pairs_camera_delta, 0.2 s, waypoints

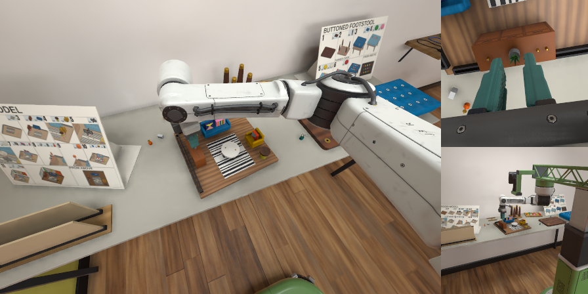R -97 -23 529, 1 54 84, 45 75 -48, 24. Base. Head -20 57. Camera 559, 0 -54 -84

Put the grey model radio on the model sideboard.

position x=-12 y=-6 z=-3 rotation rx=+0.0 ry=-2.6 rz=-3.1 grip=+17 | base forward=+0 left=+0 turn_left=+0.0 | head pan=+0.3 tilt=+0.0
